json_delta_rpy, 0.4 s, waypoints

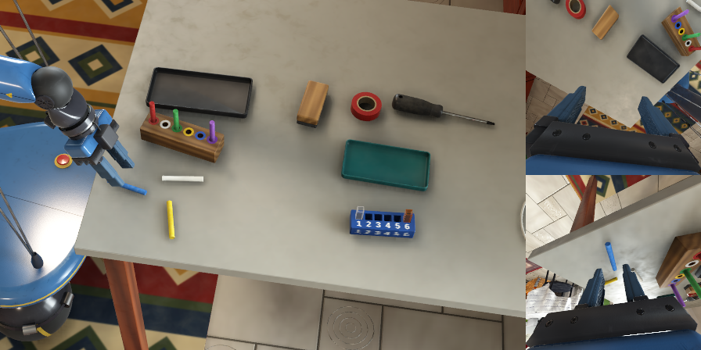R 439 -186 51, 50 -4 -87, 7 100 0, 34. L 600 215 271, 2 0 -100, -84 -54 -1, 94. Camera 913 -1014 1424, -13 54 -83, 96 29 4

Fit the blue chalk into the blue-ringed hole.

{"right": {"position": {"x": 0.3, "y": 0.0, "z": -20.3}}, "left": {"position": {"x": 0.3, "y": 0.1, "z": -0.1}}}
